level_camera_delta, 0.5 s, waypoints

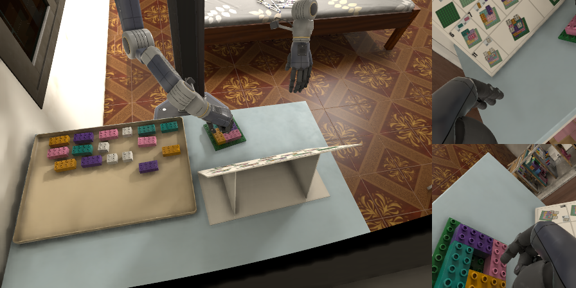R 48 778 573, 10 99 -5, 99 -9 14, 23, tips 15 20 124, 15 73 125, 6 43 74, -10 40 66, -22 39 59. L 311 704 768, 0 100 0, -3 0 100, 96, tips 15 12 123, 21 -106 124, 4 -106 125, -12 -107 122, -28 -104 102. Base. Camera 836, 3 84 55, 100 -4 0

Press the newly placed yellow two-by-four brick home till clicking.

R512503493522531495499t500500500i500500500m500500500r500500500l500500500 L500500500500500500500t500500500i500500500m500500500r500500500 B500500500
